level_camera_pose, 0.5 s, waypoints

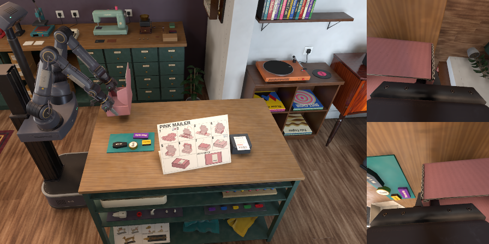R -447 1136 1390, 49 87 4, -8 0 100, 9. L -468 1136 1619, 50 87 4, -8 0 100, 9. Base. Camera 1249, 0 66 75, 100 -1 0
R388784598549587504492500600009 L383784655550587504492500600009 B500500500

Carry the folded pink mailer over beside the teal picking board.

R405799599549587503495500600008 L401798656550586503494500600008
